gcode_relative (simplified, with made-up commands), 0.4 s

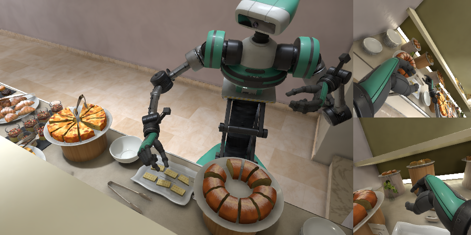R 672 -307 166, 57 66 -48, 82 -40 41, 19, tips 15 23 124, 15 70 125, 6 44 74, -10 40 66, -21 39 59. L 449 101 364, 19 -97 -12, -93 -22 29, 28, tips 15 -25 124, 24 -69 125, 7 -69 125, -10 -40 66, -21 -39 60. Camera 1218 -126 809, -78 -18 -60, -23 97 0

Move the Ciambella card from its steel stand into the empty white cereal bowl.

T1 G91 G1 X-7.9 Y21.8 Z-15.0 A-4.3 B14.6 C3.3 S18.9
T2 G91 G1 X0.0 Y0.1 Z0.0 A0.0 B0.0 C0.0 S28.1
